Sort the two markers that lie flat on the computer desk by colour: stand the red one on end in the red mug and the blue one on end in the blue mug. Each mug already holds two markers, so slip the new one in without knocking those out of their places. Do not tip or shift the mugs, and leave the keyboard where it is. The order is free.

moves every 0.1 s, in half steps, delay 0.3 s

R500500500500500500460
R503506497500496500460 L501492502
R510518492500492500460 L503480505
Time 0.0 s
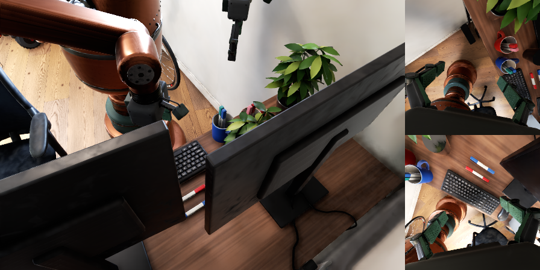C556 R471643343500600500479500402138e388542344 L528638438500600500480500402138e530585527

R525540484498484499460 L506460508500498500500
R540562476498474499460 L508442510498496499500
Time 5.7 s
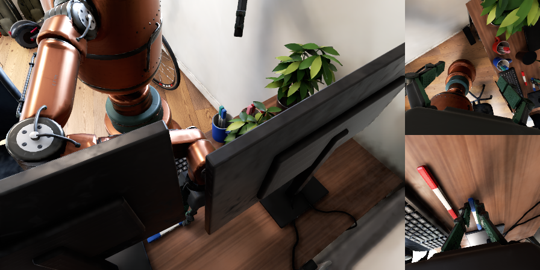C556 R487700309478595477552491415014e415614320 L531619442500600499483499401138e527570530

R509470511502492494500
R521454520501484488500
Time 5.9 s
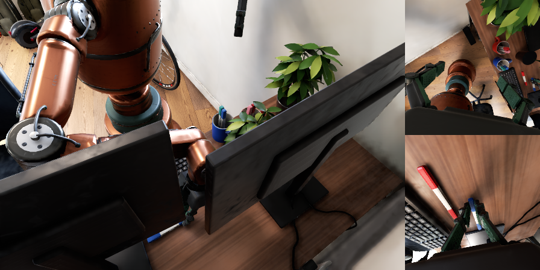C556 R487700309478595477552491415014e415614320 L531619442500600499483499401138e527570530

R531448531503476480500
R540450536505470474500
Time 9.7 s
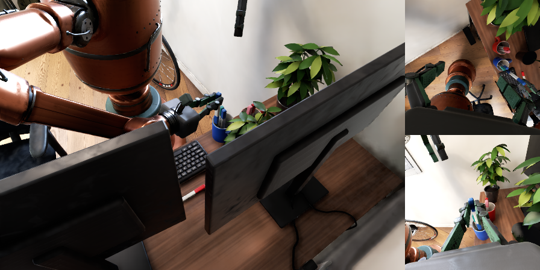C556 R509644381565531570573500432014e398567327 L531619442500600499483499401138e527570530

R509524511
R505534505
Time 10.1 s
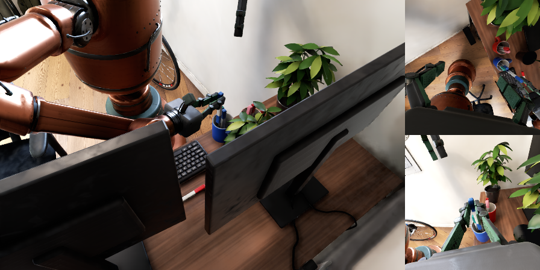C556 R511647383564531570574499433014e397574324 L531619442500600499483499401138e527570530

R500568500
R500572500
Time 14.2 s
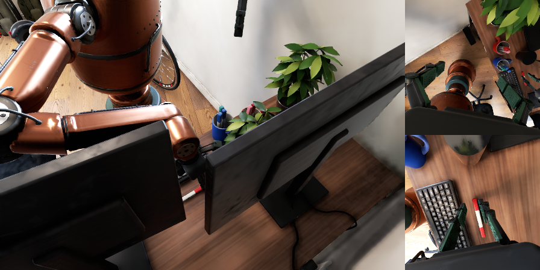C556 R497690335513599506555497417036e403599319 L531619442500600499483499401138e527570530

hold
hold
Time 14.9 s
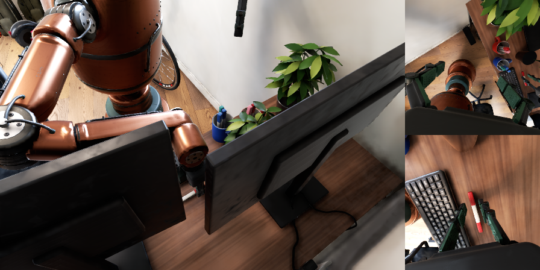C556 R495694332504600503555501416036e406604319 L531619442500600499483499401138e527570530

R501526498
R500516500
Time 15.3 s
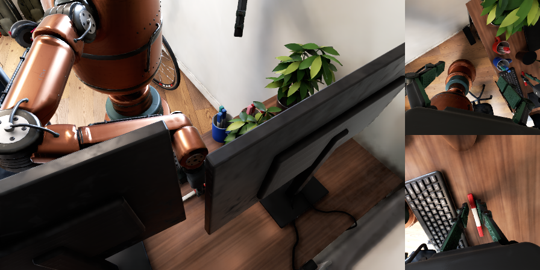C556 R496699332505600503554500416024e407607319 L531619442500600499483499401138e527570530

hold
hold
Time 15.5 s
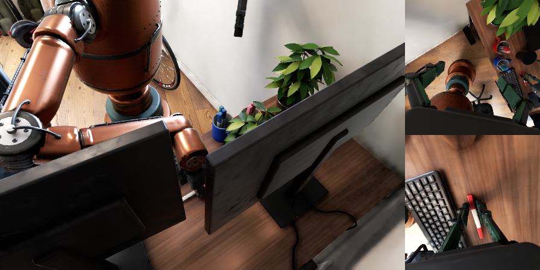C556 R496700332505600503554500416024e407608319 L531619442500600499483499401138e527570530

R500498500500500500476
hold
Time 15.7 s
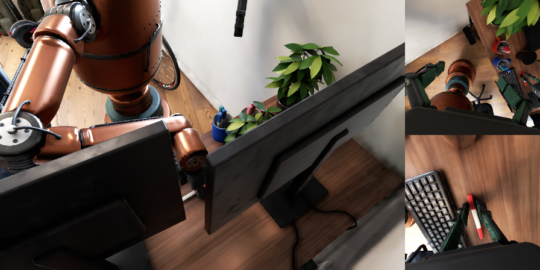C556 R496700332505600503554500416024e407609319 L531619442500600499483499401138e527570530

hold
hold
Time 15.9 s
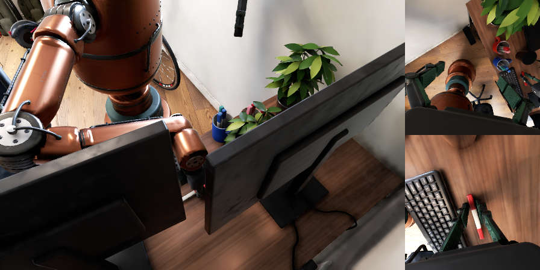C556 R496701332505600503554500416024e407609319 L531619442500600499483499401138e527570530

hold
hold
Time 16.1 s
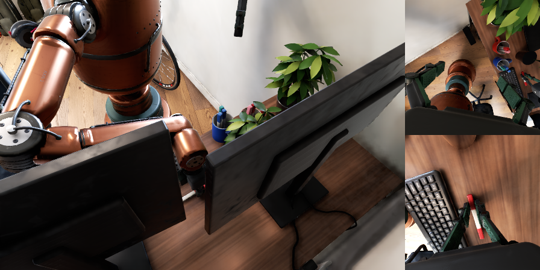C556 R496700332505600503554500416015e407609319 L531619442500600499483499401138e527570530

hold
hold
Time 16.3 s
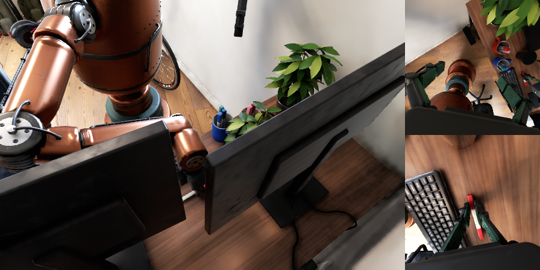C556 R496700332505600503554500416014e407609319 L531619442500600499483499401138e527570530

R505492497495500496500
R512484495489500493500
R522478489481502485500
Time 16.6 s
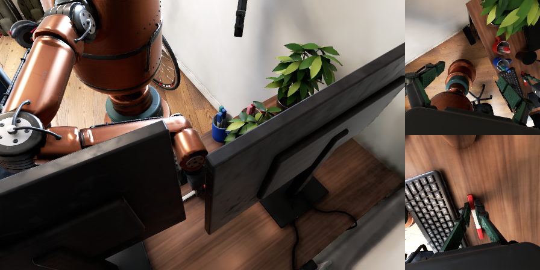C556 R496700332505600503554500416014e407609319 L531619442500600499483499401138e527570530

R527474487473506478500
R528474487468508473500
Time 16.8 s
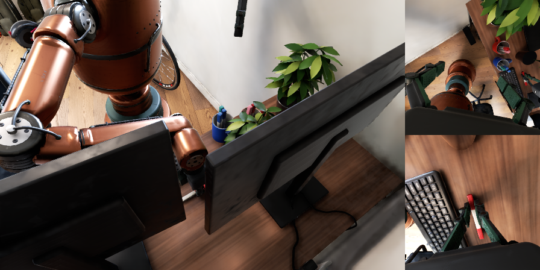C556 R496700332506600501554498416014e407609319 L531619442500600499483499401138e527570530

R525476490466508472500
R519480497467508470500
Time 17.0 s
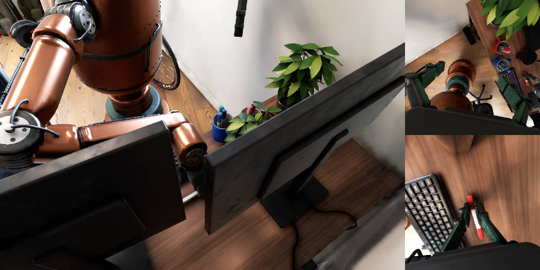C556 R498698330511599495553490416014e406608319 L531619442500600499483499401138e527570530

R516482502469508471500
R510484509471508469500
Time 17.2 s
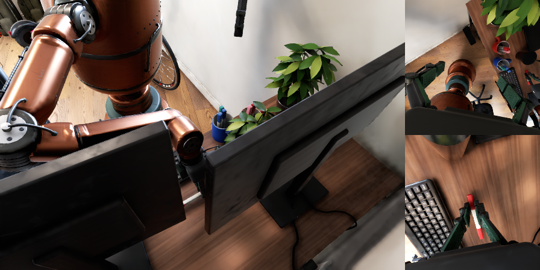C556 R501695329519597484549477416014e405607319 L531619442500600499483499401138e527570530

R506486516473508470500
R502486523475508468500
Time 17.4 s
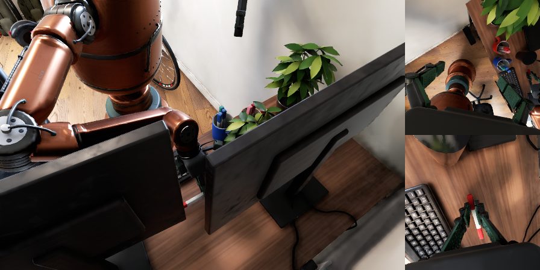C556 R503694329527593473545464418014e404608319 L531619442500600499483499401138e527570530

R502484530476508466500
R501482535478506467500
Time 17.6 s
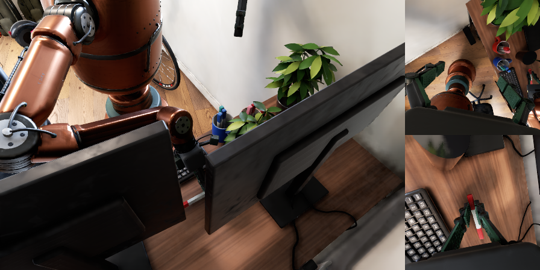C556 R504692330534587465539453421014e402610320 L531619442500600499483499401138e527570530

R500480544480506468500
R502474552480506466500
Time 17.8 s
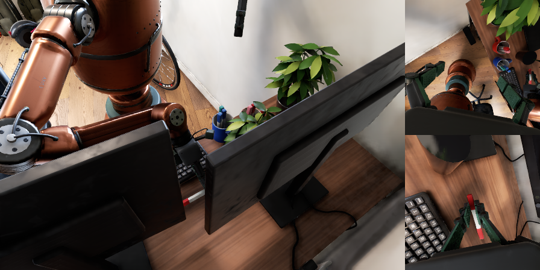C556 R504691332541580457531443424014e400615320 L531619442500600499483499401138e527570530

R503470563483504462500
R505462572484504460500e504592532
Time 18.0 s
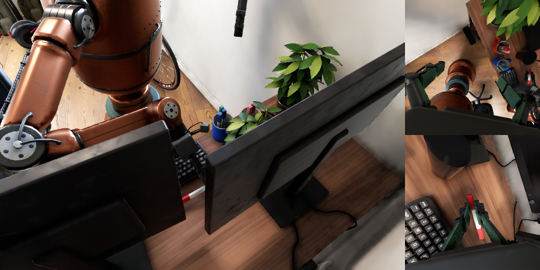C556 R504689335549573451524435427014e399621321 L531619442500600499483499401138e527570530

R509452579484502458500
R514440587485502456500
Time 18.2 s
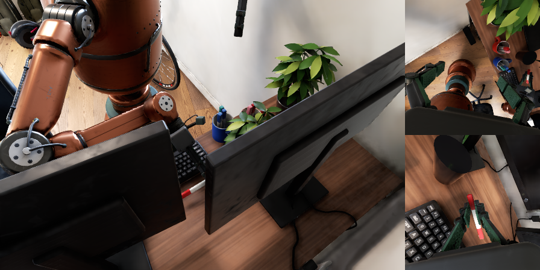C556 R504687340555564446515429431014e398628323 L531619442500600499483499401138e527570530

R517432590487502455500
R518422592490502454500
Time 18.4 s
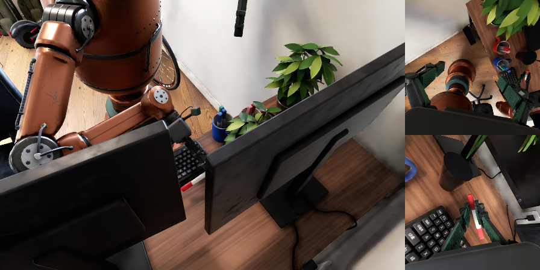C556 R504683347562554443505425434014e397636326 L531618442500600499483499401138e527570530

R518418592492502454500
R519412590494504455500e547604579
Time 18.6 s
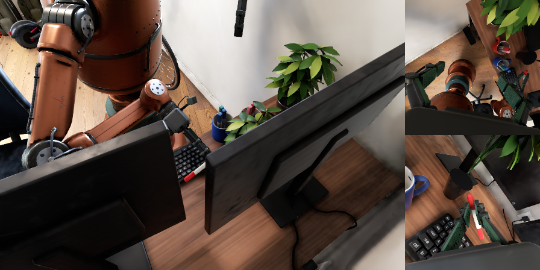C556 R506678354568543441494422438014e399645330 L531619442500600499483499401138e527570530

R520410586496504453500e538614602
R518408584498506454500e532614617
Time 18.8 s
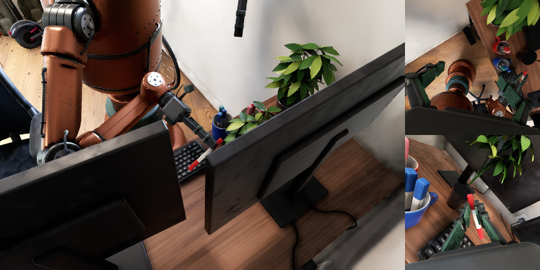C556 R507670363573531439483422440014e402654335 L531619442500600499483499401138e527570530

R516408579500506454500e539596616
R517412575504508454500e557570603
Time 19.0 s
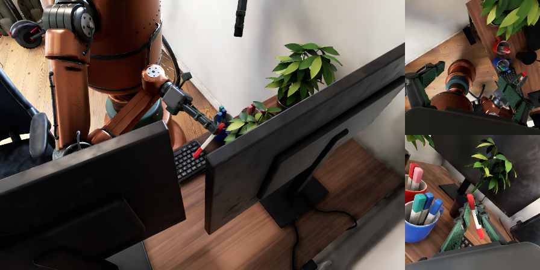C556 R509662371576519438471424441014e407663341 L531619442500600499483499401138e527570530

R518418571506508454500e561558602
R523428568510508455500e562550606
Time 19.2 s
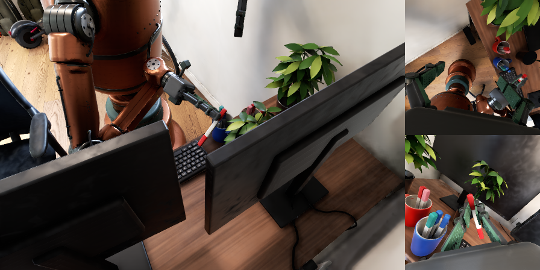C556 R511654378576508436459430442014e410674351 L531619442500600499483499401138e527570530

R525436567514508458500e565540605
R532450565519508460500e574524593
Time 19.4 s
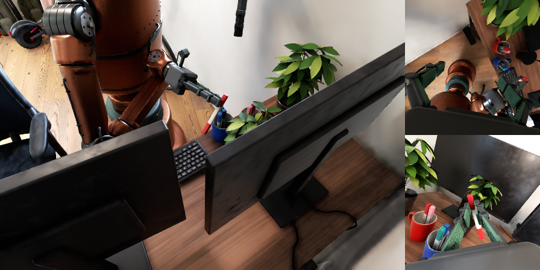C556 R512646385575498434448437442014e414681361 L531618442500600499483499401138e527570530

R539464561523506461500
R551488557528506464500
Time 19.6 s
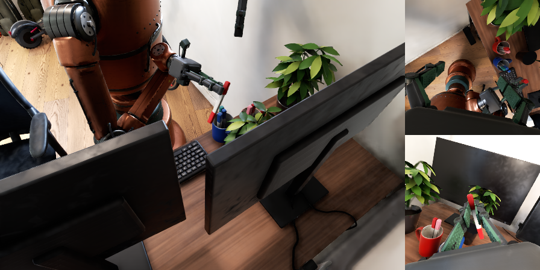C556 R514640391572490432438447442014e420686371 L531619442500600499483499401138e527570530

R560510552531504469500 L500500500
R570540548536504475500
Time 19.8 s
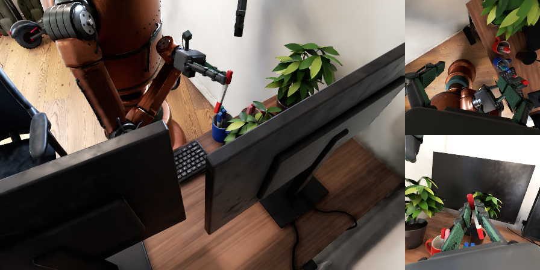C556 R517635397569486429430460441014e427689380 L531618442500600499483499401138e527570530

R574564539537502479500
R566574522531502486500e522500548
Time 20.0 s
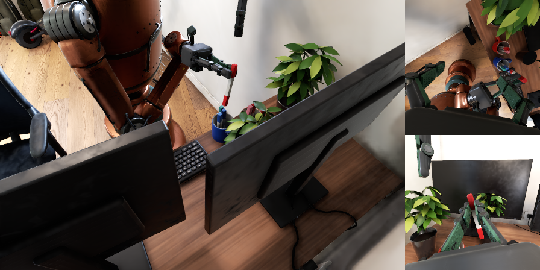C556 R522634402565484426425473439014e434689388 L531619442500600499483499401138e527570530

R552568508523500492500e510500524
R530546498515500498500
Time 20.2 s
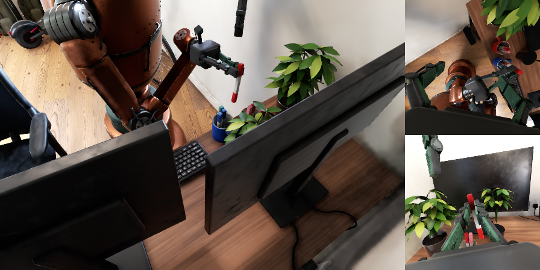C556 R528638406563487423422487438014e439690396 L531619442500600499483499401138e527570530

R514524495508498500500
hold
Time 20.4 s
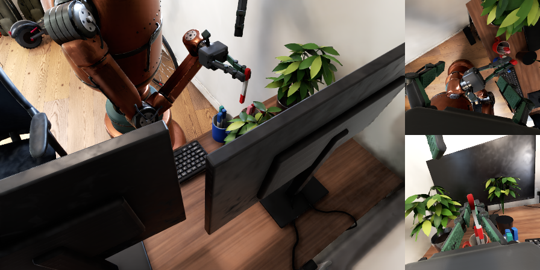C556 R534645408562491422421496438014e441690402 L531619442500600499483499401138e527570530

hold
R500500500
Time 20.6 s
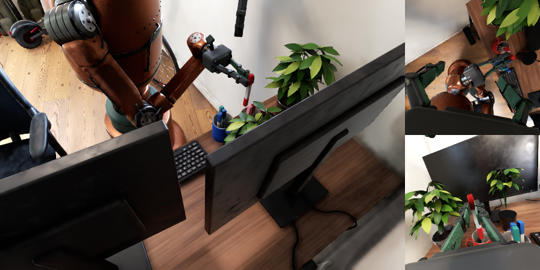C556 R537649408562494421421499438014e442690403 L531619442500600499483499401138e527570530

hold
hold
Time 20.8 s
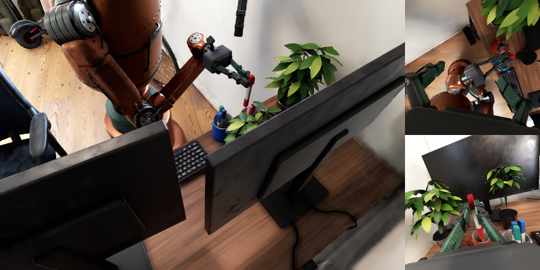C556 R537650408562495422422500438014e442690403 L531618442500600499483499401138e527570530

R504502493
R510508486
R511516482500502500500
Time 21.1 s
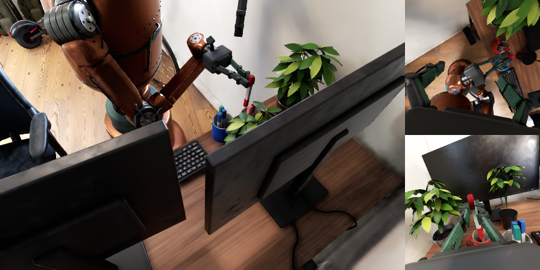C556 R537650408562495422422500438014e442690403 L531619442500600499483499401138e527570530

R508522488
R504532493
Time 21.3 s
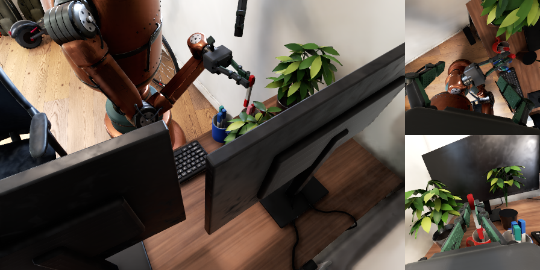C556 R538650407562495422422500438014e442690402 L531619442500600499483499401138e527570530

R501544498
R500558500
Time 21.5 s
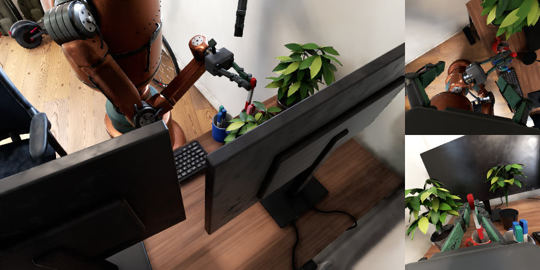C556 R539652405562495421421500438014e442690402 L531619442500600499483499401138e527570530

R500568500e477506492
R500572500e480506490
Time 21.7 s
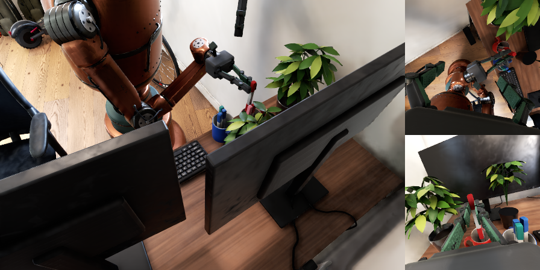C556 R539655405561495421421500439014e441690401 L531619442500600499483499401138e527570530

R500572500
R500560500
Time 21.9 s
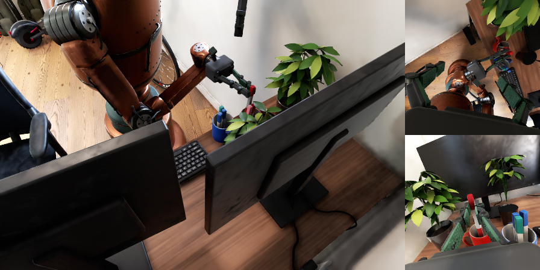C556 R539660405561495421421500439014e439691401 L531619442500600499483499401138e527570530

R500548500
R498532499
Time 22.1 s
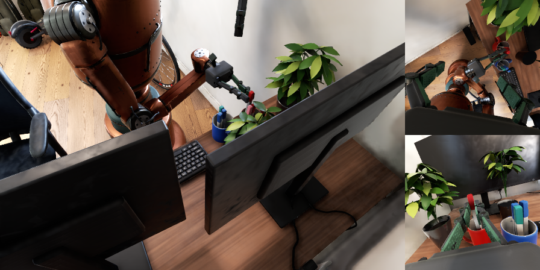C556 R539667405561494421421500439014e437691400 L531619442500600499483499401138e527570530

R498522499
hold
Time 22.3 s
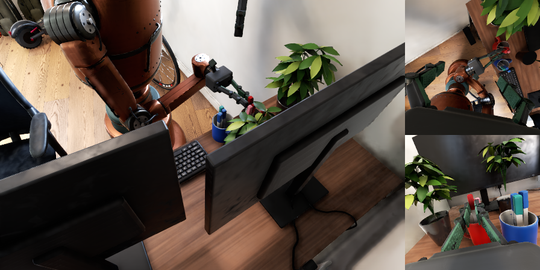C556 R539672405561494421421500439014e435692400 L531619442500600499483499401138e527570530

R499504502
hold
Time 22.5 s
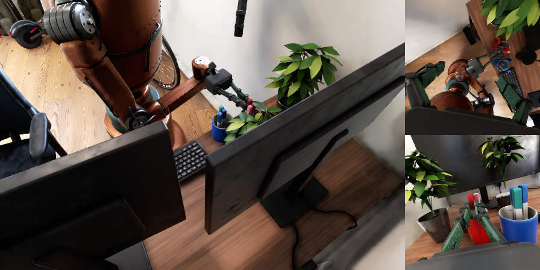C556 R539675405561495421421500439014e434692400 L531619442500600499483499401138e527570530

hold
R500500500
